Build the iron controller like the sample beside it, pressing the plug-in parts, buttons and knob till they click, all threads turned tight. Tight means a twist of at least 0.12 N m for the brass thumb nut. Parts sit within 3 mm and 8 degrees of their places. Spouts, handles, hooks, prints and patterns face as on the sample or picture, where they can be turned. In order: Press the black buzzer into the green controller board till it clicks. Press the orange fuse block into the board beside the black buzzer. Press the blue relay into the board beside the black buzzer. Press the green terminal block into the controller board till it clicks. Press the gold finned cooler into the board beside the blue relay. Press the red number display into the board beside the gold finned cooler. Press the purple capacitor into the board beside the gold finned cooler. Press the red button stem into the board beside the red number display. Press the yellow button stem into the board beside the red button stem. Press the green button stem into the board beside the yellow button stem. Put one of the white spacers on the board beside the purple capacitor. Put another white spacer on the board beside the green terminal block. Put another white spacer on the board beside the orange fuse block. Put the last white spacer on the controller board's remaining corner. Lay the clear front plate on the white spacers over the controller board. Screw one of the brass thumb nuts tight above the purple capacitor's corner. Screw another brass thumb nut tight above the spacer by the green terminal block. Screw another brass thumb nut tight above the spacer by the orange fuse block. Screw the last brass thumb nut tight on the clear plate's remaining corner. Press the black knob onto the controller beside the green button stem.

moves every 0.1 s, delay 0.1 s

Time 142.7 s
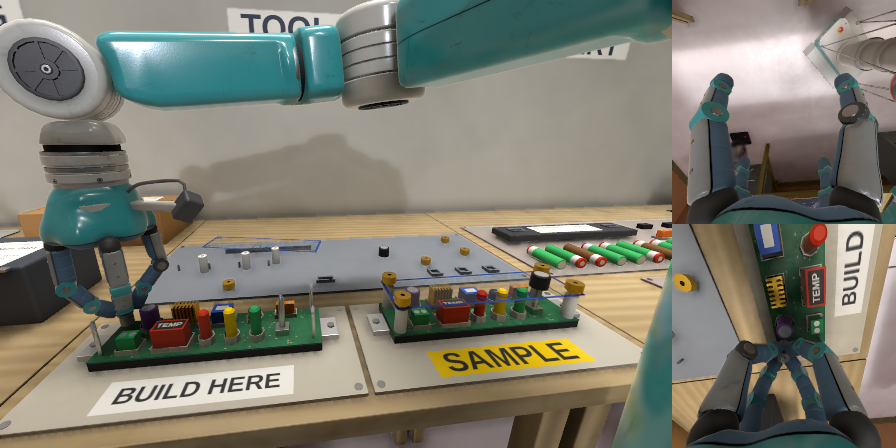C517 R443542312500600500427500432006t500490622i510500622m500509622r490500623e512479336 L389478194500600499569501572126t500573623i573500623m500427623r427500623e397448127 E454517

Ri478498485r522498485
R501499499i478498485r522498485
Ri478498485r522498485
Ri478498485r522498485
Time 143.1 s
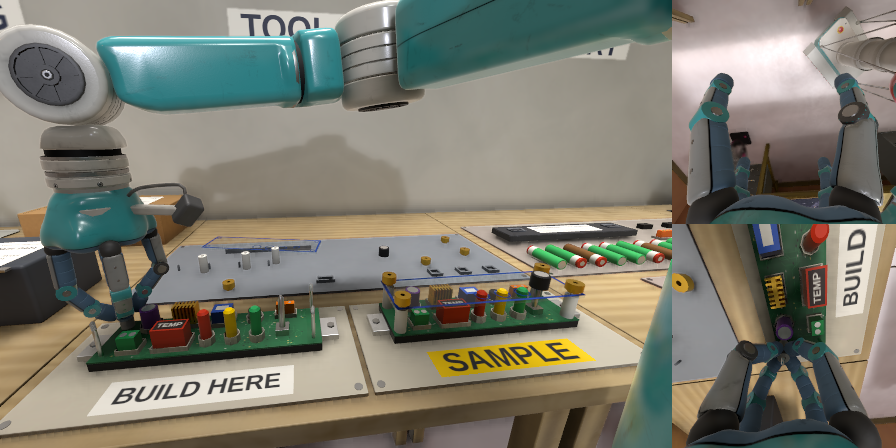C517 R443543312500600500427500432006t500490622i510500622m500509622r490500623e512479336 L389478194500600499569501572126t500573623i573500623m500427623r427500623e397448127 E454517

Rt500508496i488499494m500489494r512499494
Rt500499500i499500500m500499500r501500500
Rt500498500i501500500m500501500r499500500
Rt500497500i502500500m500502500r498500500
Rt500497499i503500499m500503499r497500499
Rt500497499i504500499m500504499r497500499
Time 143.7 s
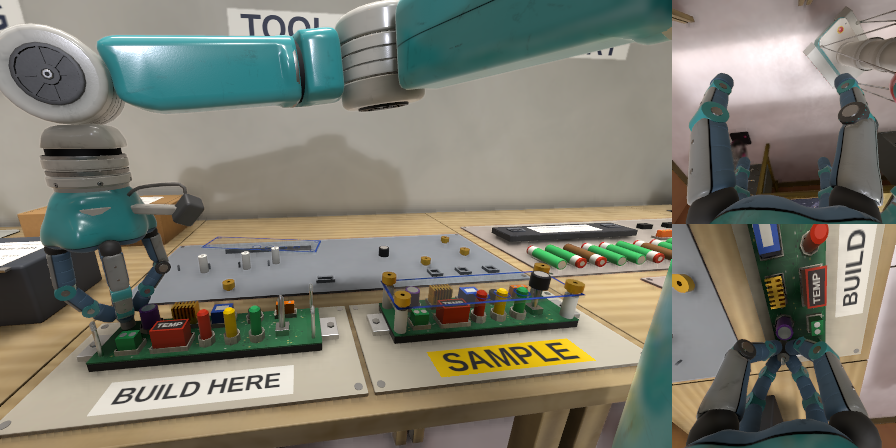C517 R443543312500600500427500432010t500487622i512500623m500511623r488500623e512479336 L389478194500600499569501572126t500573623i573500623m500427623r427500623e397448127 E454517

Rt500499500r497500500
Rt500499500i503500500m500504500r496500500
R500495500t500499501i502500501m500503501
R501488500t500498501i502500501
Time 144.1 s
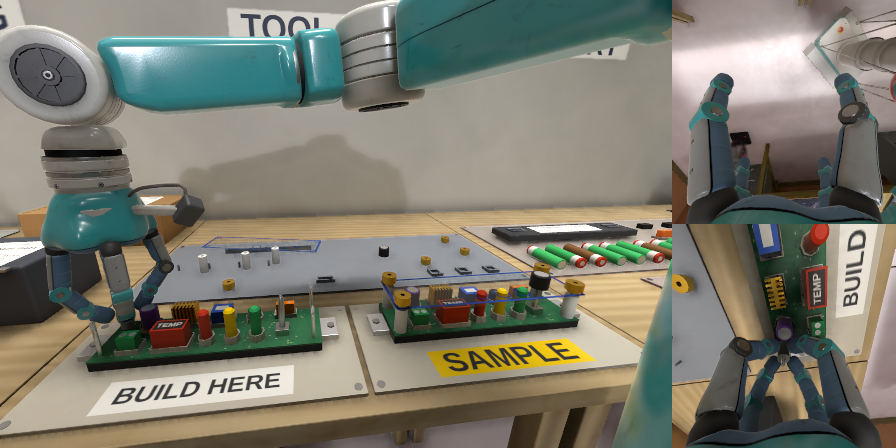C517 R443543312500600500427500432016t500485622i515500622m500515622r485500623e512479336 L389478194500600499569501572126t500573623i573500623m500427623r427500623e397448127 E454517

R502480505m500502501
R502474513500498500500
R503476525500496500500t500498500i502500500m500502500r498500500e508485505
R505485539500494500500
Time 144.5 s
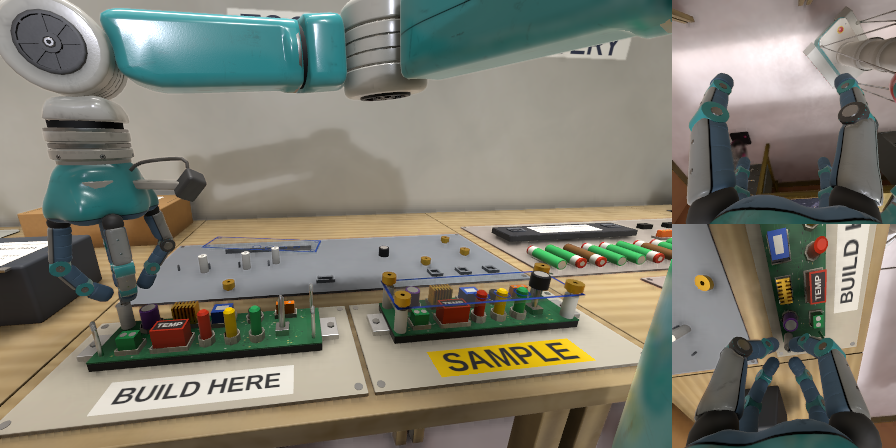C517 R444536315500600500427500431020t500483623i517500623m500517623r483500623e513475337 L389478194500600499569501572126t500573623i573500623m500427623r427500623e397448127 E454517

R506493547500492500500
R506497549500492500500
R505499547500493500500
R504500542501495500500
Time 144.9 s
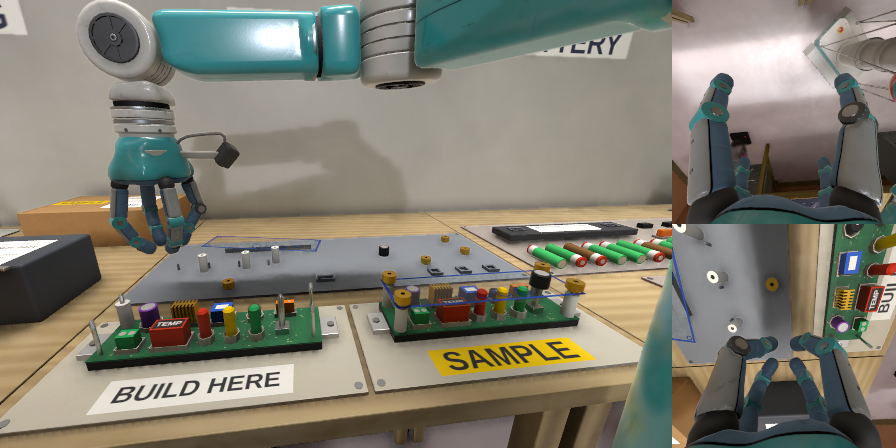C517 R446532334500600499435499424023t500482623i518500623m500518623r482500623e518473339 L389477194500600499569501572126t500573623i573500623m500427623r427500623e397448127 E454517

R503501532501497500500
R503504520
R502504510500499500500
hold
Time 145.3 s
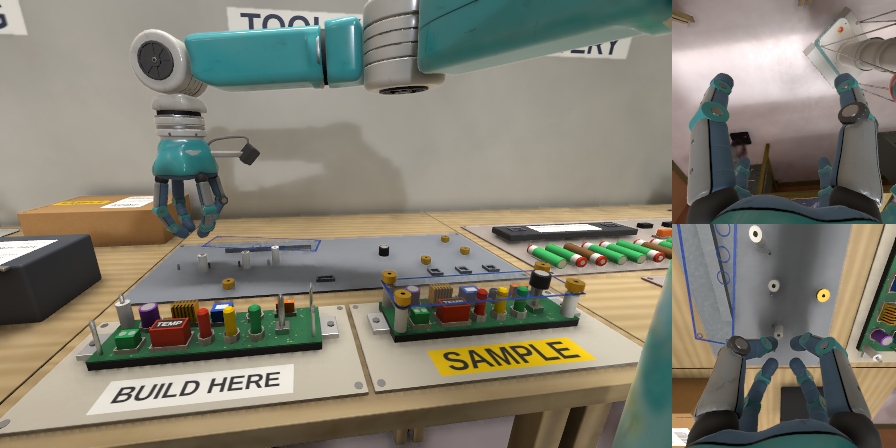C517 R447533349500600500439500421023t500482623i518500623m500518623r481500623e519474340 L389477194500600499569501572126t500573623i573500623m500427623r427500623e397448127 E454517

hold
hold
hold
hold
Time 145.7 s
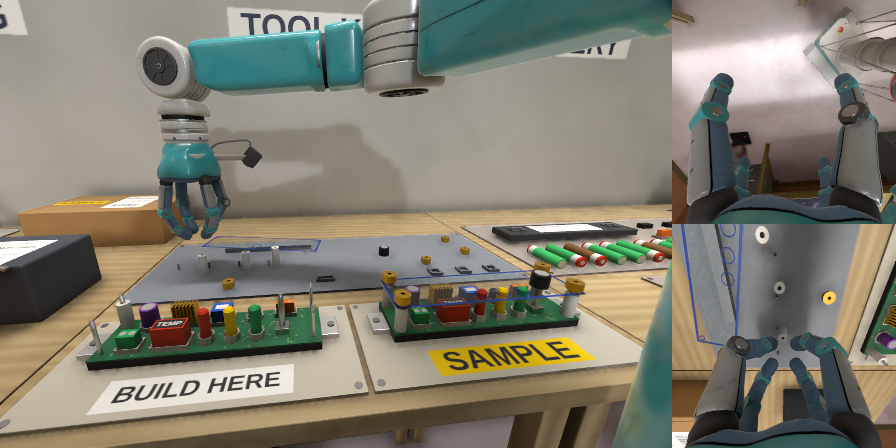C517 R447534350500600500439500420023t500482623i518500623m500518623r481500623e519475340 L389477194500600499569501572126t500573623i573500623m500427623r427500623e397448127 E454517

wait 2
R500506500
R500514500
R500520500
R500521500t500503500i497500500m500496500r503500500
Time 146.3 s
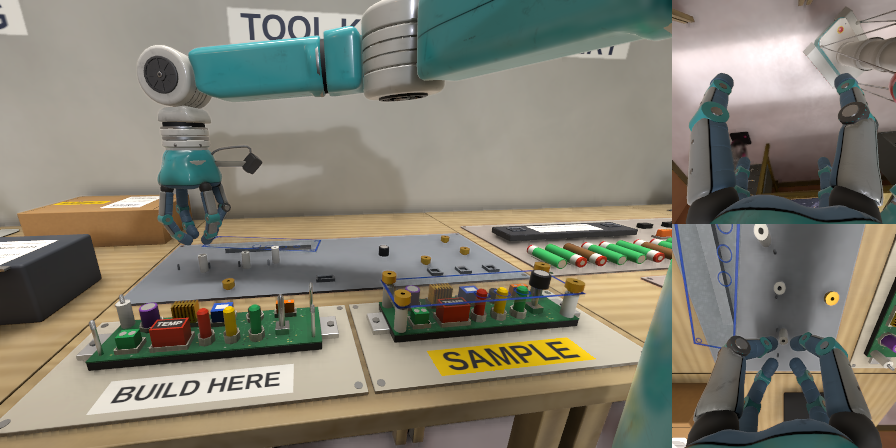C517 R447537350500600500439500420023t500482623i518500623m500518623r481500623e519476340 L389477194500600499569501572126t500573623i573500623m500427623r427500623e397448127 E454517

R500517500t500504500i496500500r509500500
R500510500m500496500r504500500e499502499
R501504499t500504500i496500500m500495500r504500500
Rt500504500i496500500m500495500r504500500
